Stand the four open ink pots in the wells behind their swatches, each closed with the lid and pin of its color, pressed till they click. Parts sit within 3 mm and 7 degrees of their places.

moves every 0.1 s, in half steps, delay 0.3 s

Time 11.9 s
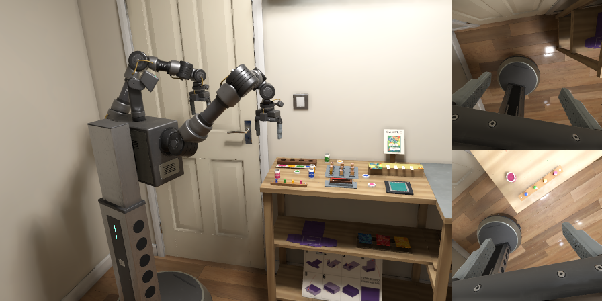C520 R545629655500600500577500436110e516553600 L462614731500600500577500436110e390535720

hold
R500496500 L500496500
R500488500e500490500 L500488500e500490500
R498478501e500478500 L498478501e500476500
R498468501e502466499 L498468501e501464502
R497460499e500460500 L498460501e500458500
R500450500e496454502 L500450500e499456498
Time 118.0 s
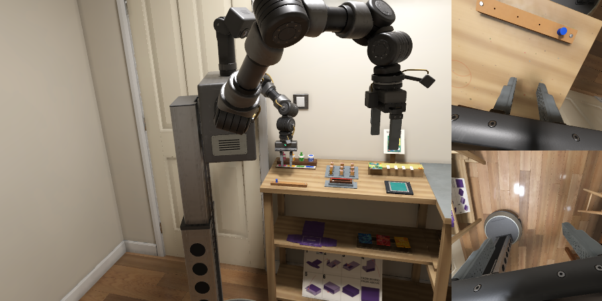C520 R594577456500600500495500400110e532500447 L568679680498600493404500528033e544574729

L463514453496522502500
L477512471498512501500
L487508486
hold
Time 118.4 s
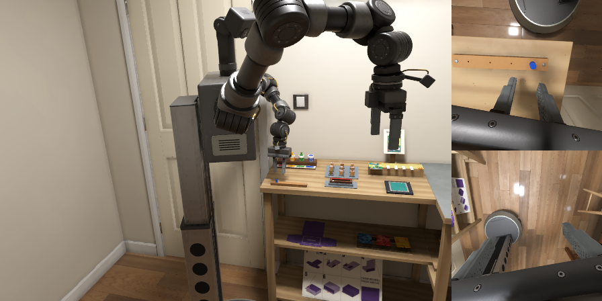C520 R594577457500600500495500400110e532500447 L557681666495600492414500551033e554579724

hold
hold
L501506502
L499516503
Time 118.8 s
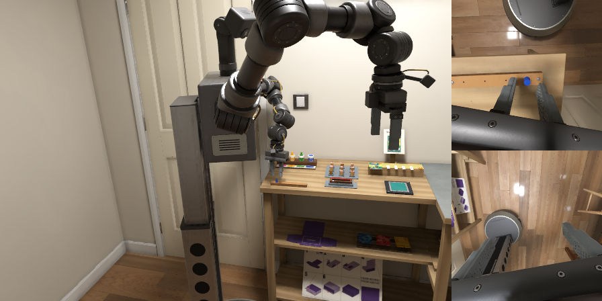C520 R595577457500600500495500400110e532500447 L554683661494599491417500556033e557582722

L498524501
L497528499
L500524500
L500518500
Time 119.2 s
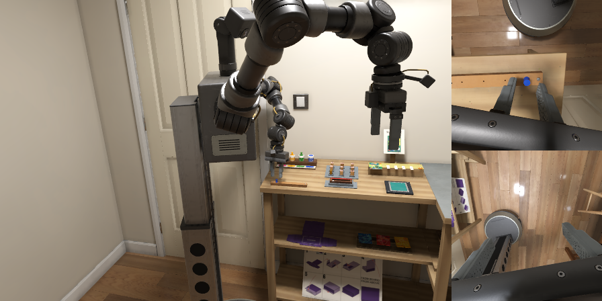C520 R595577456500600500495500400110e532500447 L554685662494599491417500555033e556583722

hold
hold
L500500500
L500500500500500500467
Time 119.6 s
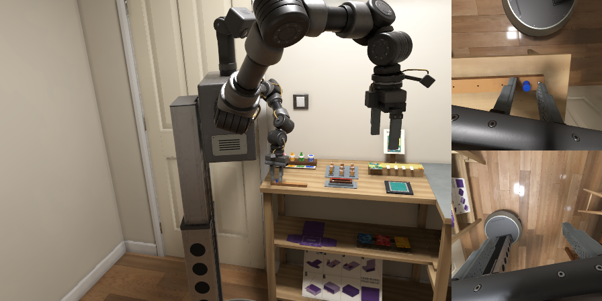C520 R595577457500600500495500400110e532500447 L554690662494599491417500555033e557586721

hold
hold
hold
hold
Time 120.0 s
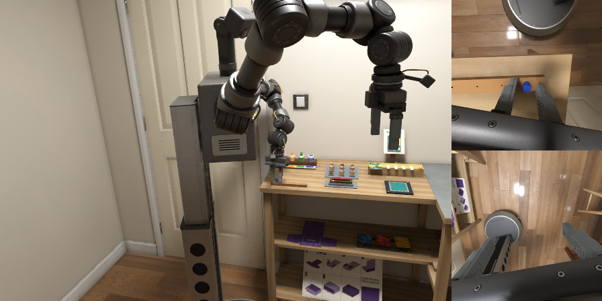C520 R594577457500600500495500400110e532500447 L554690662494599491417500555024e557586721

hold
L500494500
L500482500
L504474505500504500500e491488508
L512472512500508500500e484488509
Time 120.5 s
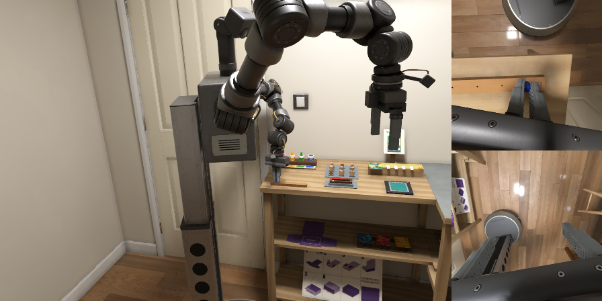C520 R594577457500600500495500400110e532500447 L554690662494599491417500555009e557586721

L524476525501514502500
L539480540500522500500
L551482554500528500500
L563484567500534500500
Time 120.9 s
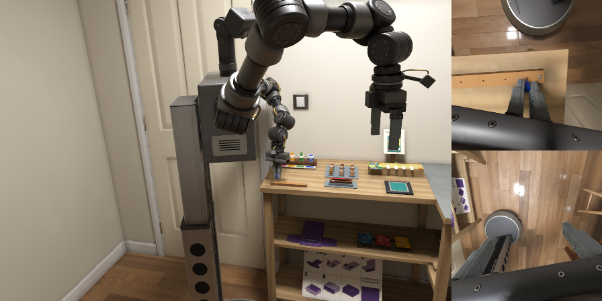C520 R594577457500600500495500400110e532500447 L555685663494599491419500559009e555584722

L571484574500538500500
L573482575500540500500
L573482575502540499500
L575482574502540499500
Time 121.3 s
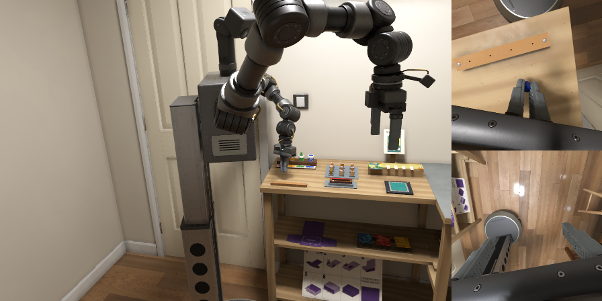C520 R594577457500600500495500400110e532500447 L567681676492599493434500575009e550578726

L573484575502540499500
L573484573500540500500e522486491
L573482575500540500500e533484486
L573482575502540499500e536486482
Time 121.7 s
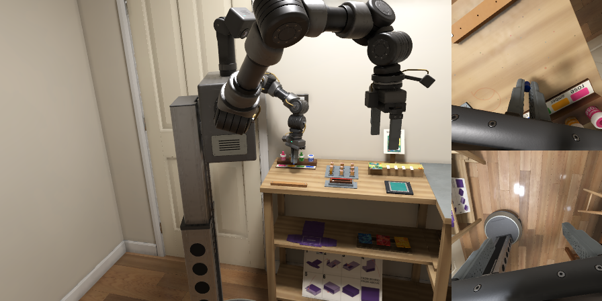C520 R594577457500600500495500400110e532500447 L582677691490599495458500591009e550574726

L573484575502540499500e541490478
L569486570502540499500
L559490562502532499500
L543498545500520500500
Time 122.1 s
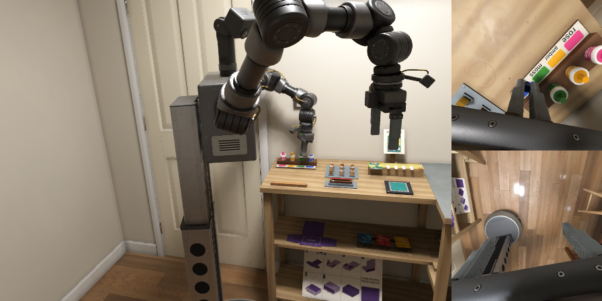C520 R594577457500600500495500400110e532500447 L598674707489599498486500599009e556571724

L524502527500510500500
hold
hold
hold
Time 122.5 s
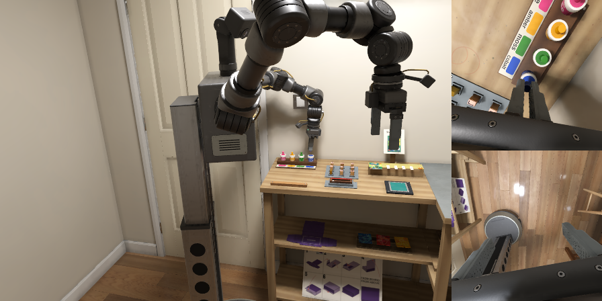C520 R595577457500600500495500400110e532500447 L609672719489599500506501600009e564570719

hold
L500512500
L500522500
L500522500
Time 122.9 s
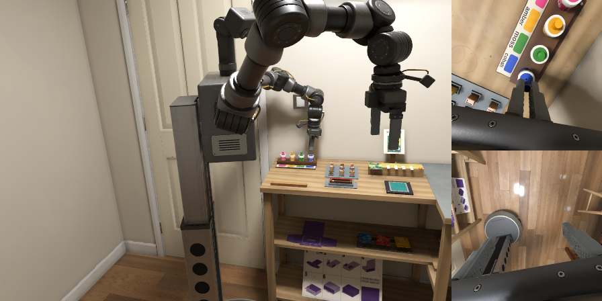C520 R594577457500600500495500400110e532500447 L610672719489599500507500600009e566571718

L500518500
L500516500
L500516500
L500518500
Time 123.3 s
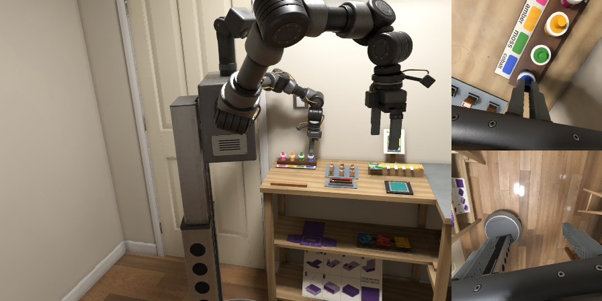C520 R595577457500600500495500400110e532500447 L610676720489599500507500600009e566572717

L498518501
L498516501500500500500
hold
hold
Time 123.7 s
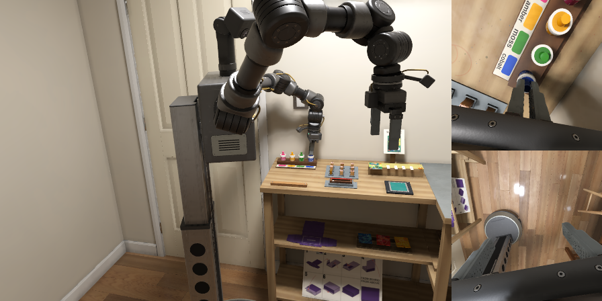C520 R594577456500600500495500400110e532500447 L610679719489599501507500600009e567574716

L498506501
L498502501500500500512
hold
hold
hold
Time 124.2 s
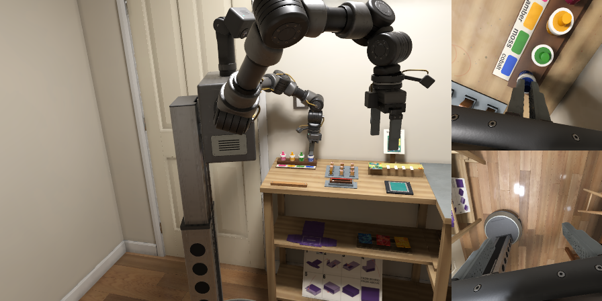C520 R594577456500600500495500400110e532500447 L610679719490599501507500600009e567575716

L499494498
L499482498
L498468496
L493450479
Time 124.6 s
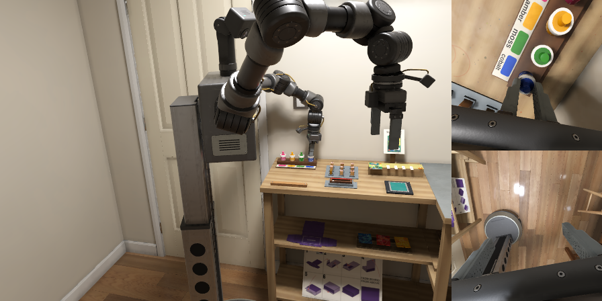C520 R594577457500600500495500400110e532500447 L610680720490599501507500600021e567575716

L486436456498500501529
L479432440
L475436432
L480454443
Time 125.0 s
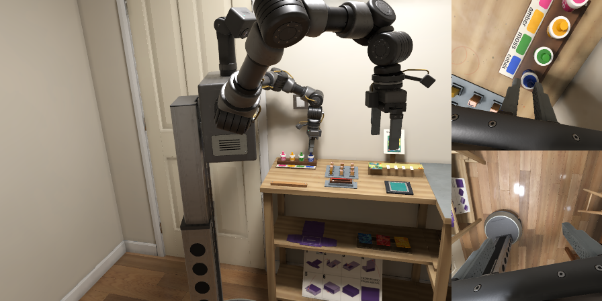C520 R595577457500600500495500400110e532500447 L609671717490599501506500600021e565571718

L489476463e498484501
L495492483
L498498494
hold
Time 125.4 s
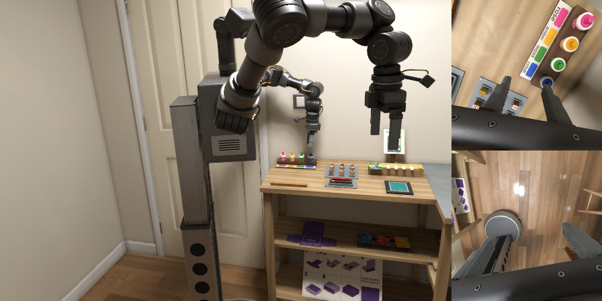C520 R594577456500600500495500400110e532500447 L604660704490599501507500600050e560565722

hold
hold
hold
hold
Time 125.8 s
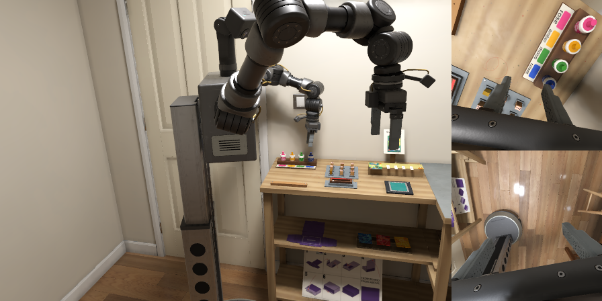C520 R595577457500600500495500400110e532500447 L604659703489599500506500600050e560564721

hold
hold
L500500500
hold
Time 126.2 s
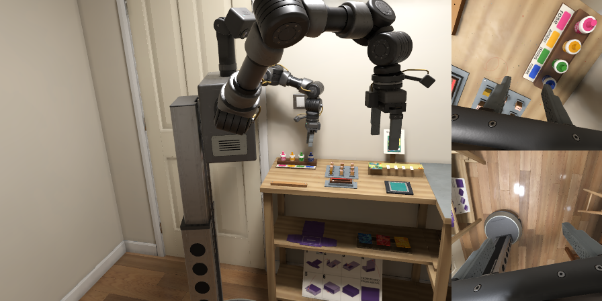C520 R595577457500600500495500400110e532500447 L604659703489599500506500600050e560564721

hold
hold
hold
hold
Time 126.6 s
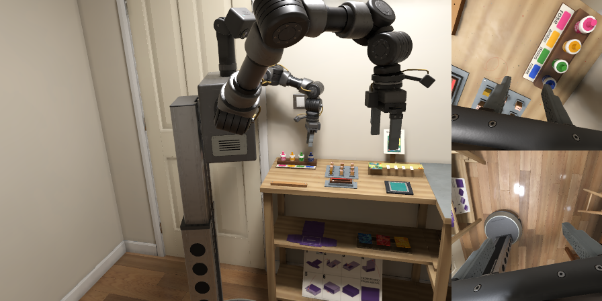C520 R594577457500600500495500400110e532500447 L604659703489599500506501600050e560564721

done
